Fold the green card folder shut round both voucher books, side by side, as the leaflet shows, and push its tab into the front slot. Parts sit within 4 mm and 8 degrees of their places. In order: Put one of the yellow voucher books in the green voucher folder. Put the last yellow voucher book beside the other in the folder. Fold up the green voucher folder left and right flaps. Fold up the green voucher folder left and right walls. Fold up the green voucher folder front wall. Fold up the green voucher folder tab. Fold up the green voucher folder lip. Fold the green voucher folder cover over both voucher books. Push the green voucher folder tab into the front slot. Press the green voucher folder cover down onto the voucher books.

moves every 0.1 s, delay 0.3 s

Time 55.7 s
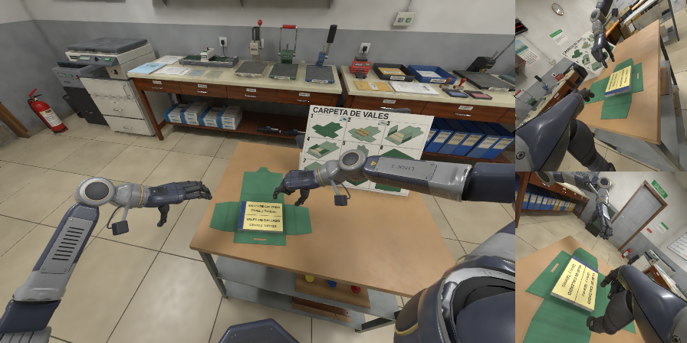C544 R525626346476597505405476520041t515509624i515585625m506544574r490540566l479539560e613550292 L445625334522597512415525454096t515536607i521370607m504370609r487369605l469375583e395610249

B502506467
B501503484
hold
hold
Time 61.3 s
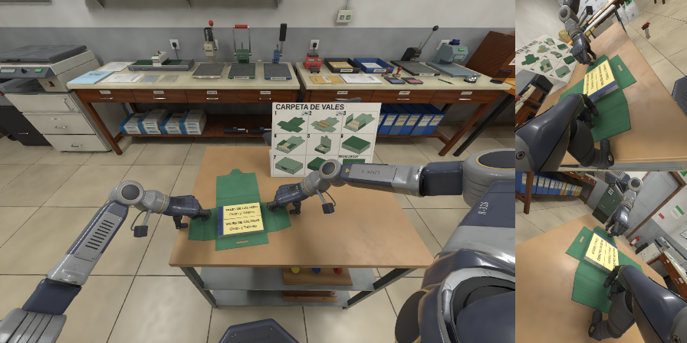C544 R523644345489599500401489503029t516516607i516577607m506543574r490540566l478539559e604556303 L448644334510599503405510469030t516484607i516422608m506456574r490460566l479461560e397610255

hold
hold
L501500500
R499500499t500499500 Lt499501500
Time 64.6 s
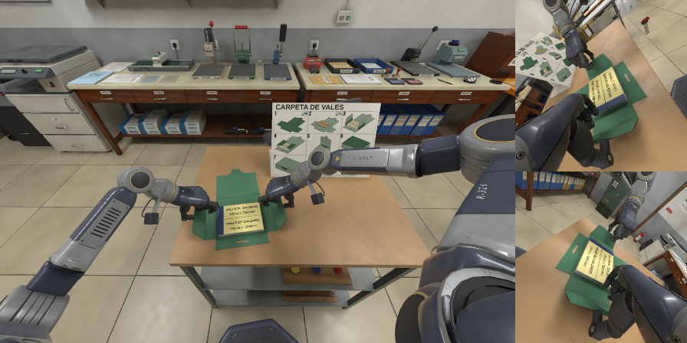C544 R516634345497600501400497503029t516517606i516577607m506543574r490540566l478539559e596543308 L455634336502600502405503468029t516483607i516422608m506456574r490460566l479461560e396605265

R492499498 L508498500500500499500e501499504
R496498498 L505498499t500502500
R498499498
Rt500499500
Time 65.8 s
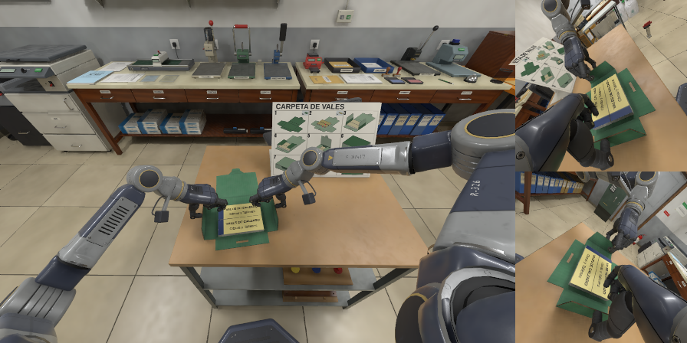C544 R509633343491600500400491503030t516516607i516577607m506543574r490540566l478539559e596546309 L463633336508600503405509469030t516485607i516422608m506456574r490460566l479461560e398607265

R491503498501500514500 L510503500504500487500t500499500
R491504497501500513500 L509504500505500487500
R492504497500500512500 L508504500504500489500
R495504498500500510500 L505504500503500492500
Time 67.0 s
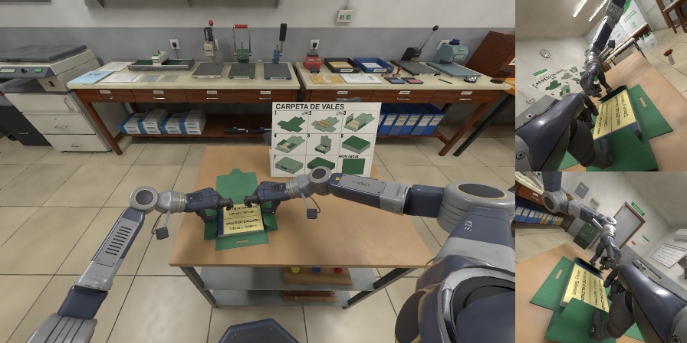C544 R500635342456590501410456503030t516516607i516578607m506543574r490540566l478539559e604574301 L471635338541590514415544472029t516483607i516422608m506456574r490460566l479461560e407619255

R507495500500501500500 L492495498e495496498
R513493501500502500500t500499500 L487492498500498499500e493496497
R518493502500503501500t499499500 L482493497500497499500
R522495503500504502500 L477496496501496498500
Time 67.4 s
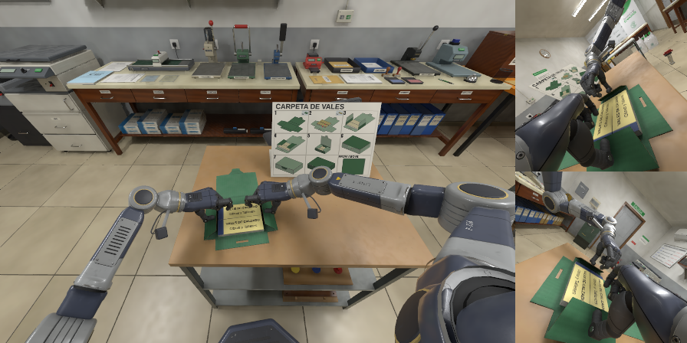C544 R501634342456590501410456503029t516517607i516578607m506543574r490540566l478539559e605573300 L470634337541590514414544472030t516484607i516422608m506456574r490460566l479461560e406618254

R525500504501505504500 L475500497502494496500
R525504504501506506500 L476504497502493495500
R520506503501506506500 L480505497502494495500
R513506502500505504500 L487505498502496496500
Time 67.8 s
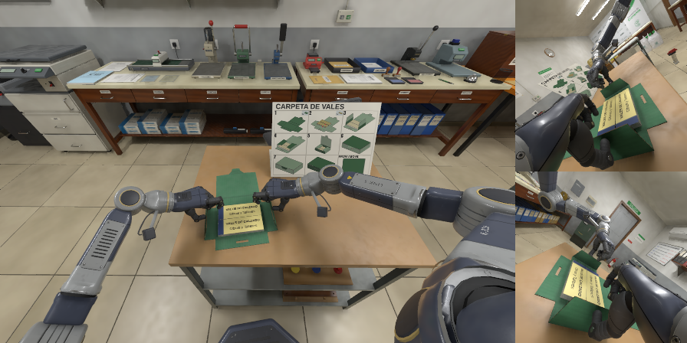C544 R510632344454589504412454508030t516516607i516578607m506543574r490540566l478539559e611574293 L461632337543589517417546468030t516484607i516422608m506456574r490460566l479461560e405620249

R506503501500503502500 L493504499501498498500
R502501500 L497502499500499499500
L499500499
hold
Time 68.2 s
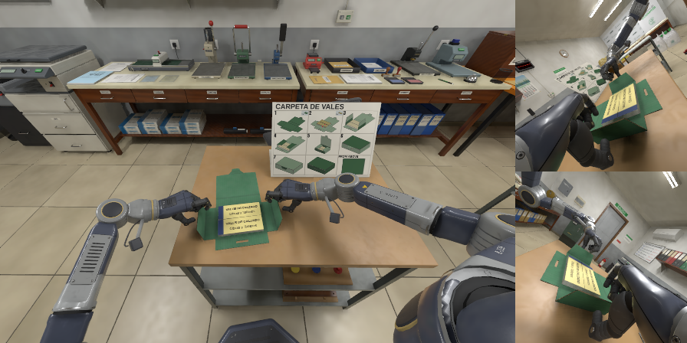C544 R517634346448585508416447514030t516516607i516578607m506543574r490540566l478539559e613581286 L454634336547585523424553463030t516484607i516422608m506456574r490460566l479461560e408623244

Ri500501501 Lt500501501
R500499499t500494509i499509513 L500499500t499506509i499491513
R500497500t500488516i499518518 L500497500t500512516i499483518
R499495500500500501500t498478515i500522512 L500495500t500522514i500478512
R499494500t498482507 L501494500t499519507
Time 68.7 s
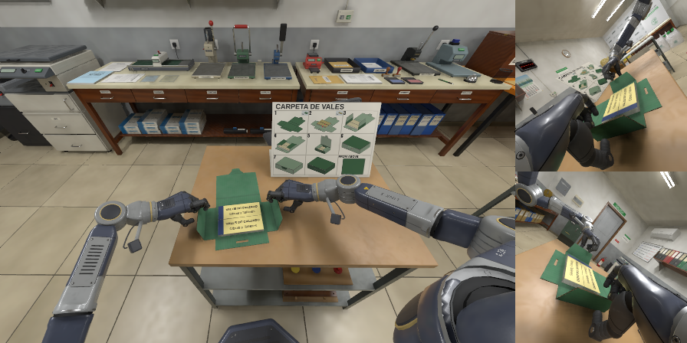C544 R517634346448585509416447514031t516516607i516579609m506543574r490540566l478539559e614581285 L453634336547585524424553462031t516485608i516421608m506456574r490460566l479461560e408623243

R499493500t501489501i501506500 L501493500501500499500t500512501i500493500
R499491500t501495499i500502500 L501492500t500505500i500498500
R498492500 L502493500
R496495500500500501500 L504495501
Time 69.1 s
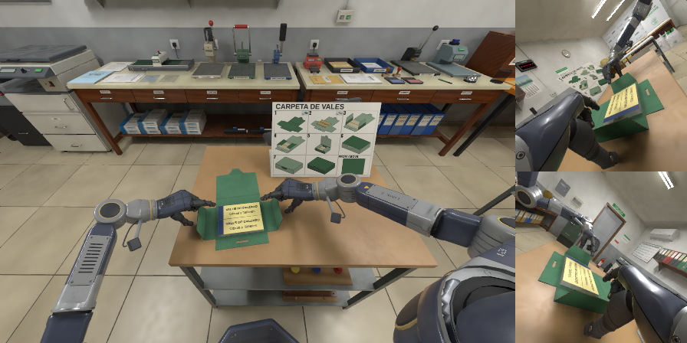C544 R517632346447584509417446514066t515492624i515603624m506543574r490540566l478539559e614580286 L454632337548584524424554463067t515508624i515397624m506456574r490460566l479461560e408622244

R492499499 L508499501e498498503
R488504498500500499500 L513504501
R487506497 L513505501
R490505497 L510505500499500501500
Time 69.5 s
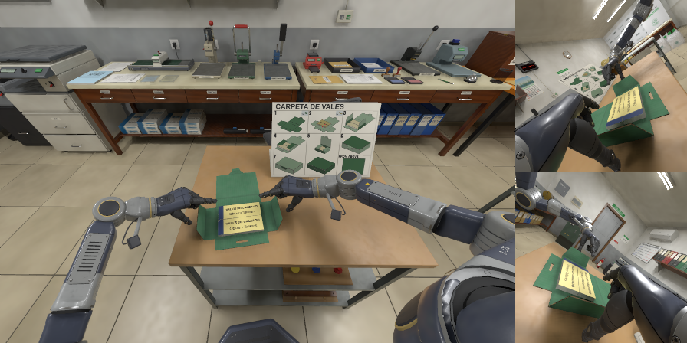C544 R515630347446584509417446514069t515490624i515604624m506543574r490540566l478539559e613579287 L456630338548584524424554463069t515511623i515396624m506456574r490460566l479461560e407622245

R494503498 L505503500
L502501499
hold
hold
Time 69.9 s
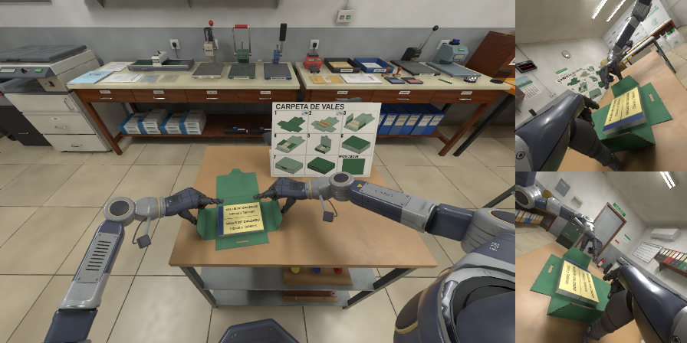C544 R511632346447585509417447514069t515490624i515604624m506543574r490540566l478539559e612580289 L460632338547585523424553462069t515511624i515396624m506456574r490460566l479461560e408622246

hold
R498500499 L502500500
R496500498 L504500500
R494501498 L506501500
R492501498 L508501500
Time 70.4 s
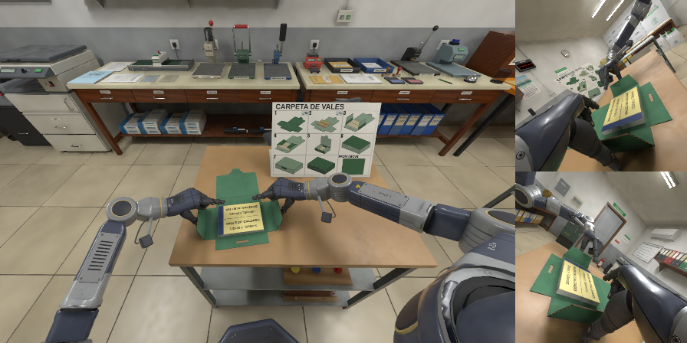C544 R511632346447585509417447514069t515490624i515604624m506543574r490540566l478539559e611580289 L460632338547585523424553462069t515511624i515396624m506456574r490460566l479461560e409622246

R491500498e496505503 L508500500
R492499497 L508499500501500499500
R493497497501500501500 L507498500501500498500
R495496498501500503500 L505496499501500497500
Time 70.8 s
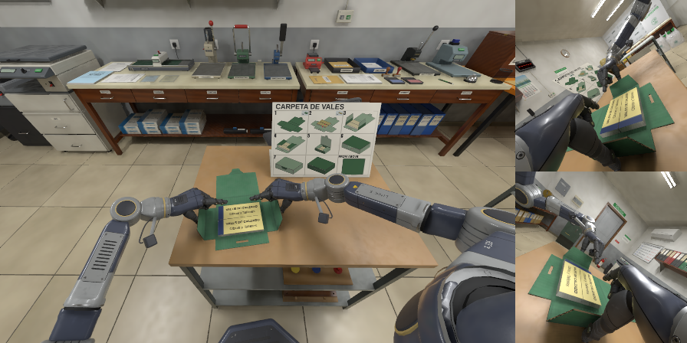C544 R508633345448585509417447514069t515490624i515604624m506543574r490540566l478539559e610581290 L463633339547585523424553462069t515511623i515396624m506456574r490460566l479461560e409623246

R496496498501500505500 L504495499502500496500t500496501
R497495498501501506500t501503501 L503495499503499495500t501495502
R498495498501502507500t501505502 L503495499503498494500t501493503
R498495498501502507500 L503494499504498493500t502491503
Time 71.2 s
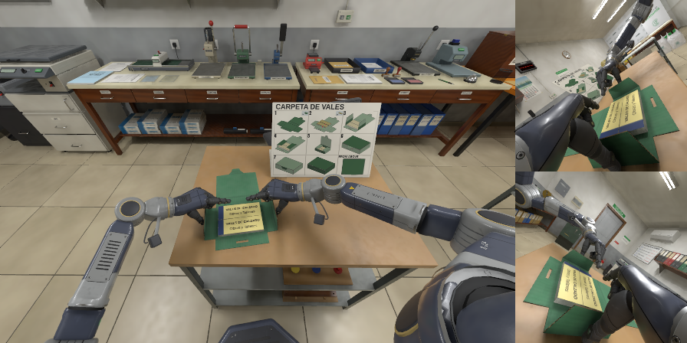C544 R505632345445583510418444514072t514487623i515604624m506543574r490540566l478539559e610584290 L466632339550583524425555463073t514515622i515396624m506456574r490460566l479461560e411624246

R498495498501502506500t502508503 L503496499503498494500t503490503
R498497498501501505500t503510503 L502497499502499496500t504489503
Rt504510503 L502498499501499497500t504489503
Rt503507502
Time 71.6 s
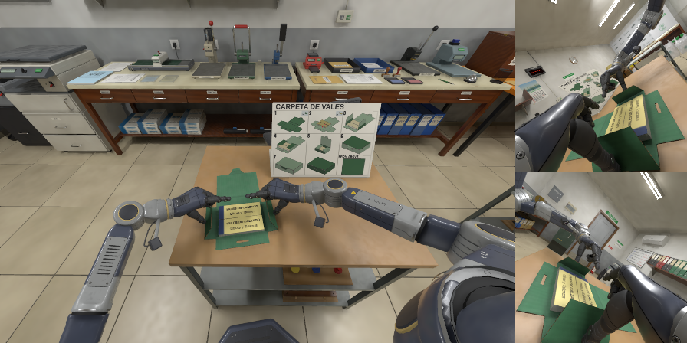C544 R504629345438577513424436515074t513485622i515604624m506543574r490540566l478539559e610589285 L466630339556577530432563464073t513515622i515396624m506456574r490460566l479461560e415626244

R499499499
hold
Rt502502501 Lt502497501
Lt502498501
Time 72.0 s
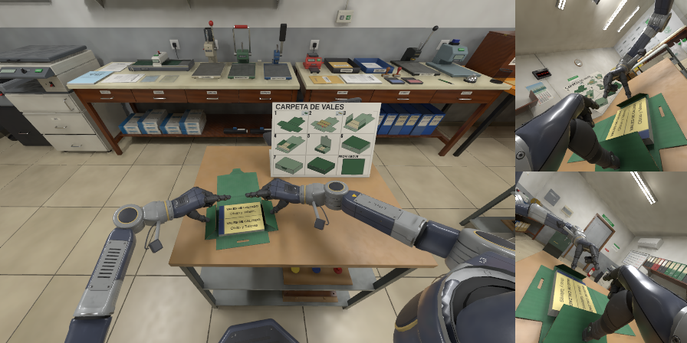C544 R504629345436576513426435515067t515492624i515604624m506543574r490540566l478539559e610591284 L467629339557576531433565464066t515507624i515396624m506456574r490460566l479461560e416627243

Rt502501500 Lt502499501
Rt502500500 Lt501500500
Rt501499499 Lt501501500
hold
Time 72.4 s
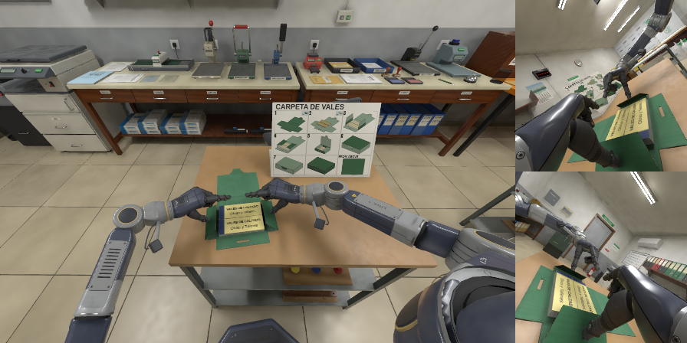C544 R504629345436576513426435515066t516493625i515604624m506543574r490540566l478539559e610591284 L467629339557576531433565464066t516507625i515396624m506456574r490460566l479461560e416627243

Rt501499499 L500500499t501501499
Lt501502499
hold
Rt501501500 Lt501502499
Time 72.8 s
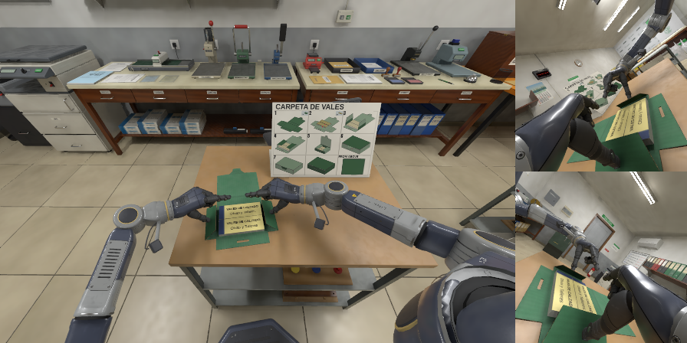C544 R504629345436576513426435515067t516491623i515604624m506543574r490540566l478539559e610591284 L467629339557576531433565464066t515508624i515396624m506456574r490460566l479461560e416627243

Rt501503501 Lt501502499
Lt501502499
hold
Rt501502500 Lt501499500
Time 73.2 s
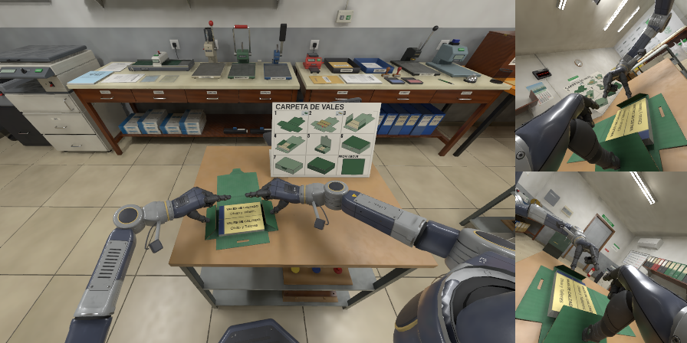C544 R504629345436576513426435515068t515491623i515604624m506543574r490540566l478539559e610591284 L467629339557576531433565464068t515509623i515396624m506456574r490460566l479461560e416627243

Lt501496501
hold
hold
hold
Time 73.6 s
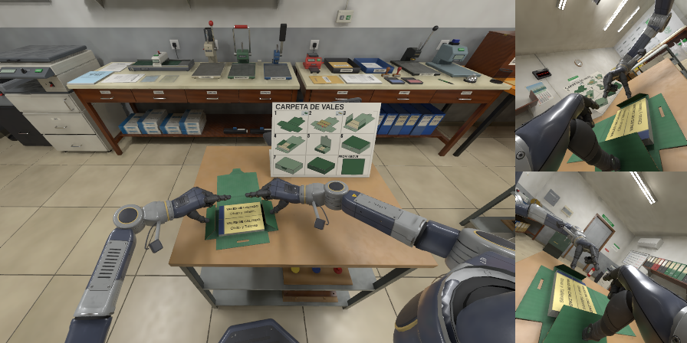C544 R504629345436576513426435515067t515492623i515604624m506543574r490540566l478539559e610591284 L467629339557576531433565464068t515510623i515396624m506456574r490460566l479461560e416627243

hold
hold
hold
hold
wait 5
